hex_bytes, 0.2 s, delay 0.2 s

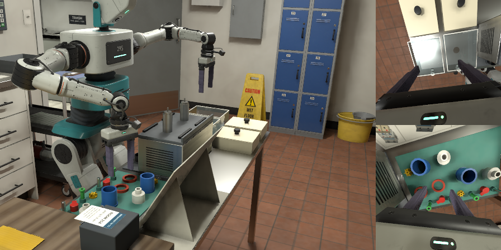R -228 603 1256, 0 100 0, -71 0 -70, 75. L 110 446 1963, 0 100 0, -39 0 -92, 128. Base. Camera 687, 1 32 95, 100 -3 0

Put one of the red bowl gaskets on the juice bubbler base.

7F480991B800800800693800800800800800800000800800800
